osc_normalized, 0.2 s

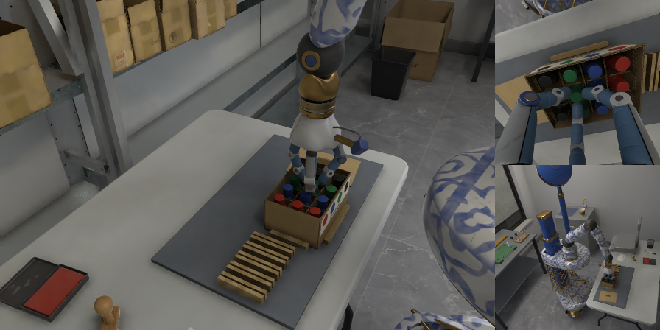R 441 36 647, -1 -1 -100, 54 84 -1, 19, tips 0 -20 145, 14 8 144, -15 8 144. Base. Camera 90 579 1147, 56 -59 -59, -73 -68 -3

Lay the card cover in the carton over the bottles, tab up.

[0.002, -0.009, 0.099, 0.000, 0.000, 0.021, 0.71, 0.000, 0.000, 0.000, 0.000, 0.000, 0.000, 0.000, 0.000, 0.000, 0.000, 0.000, 0.000]
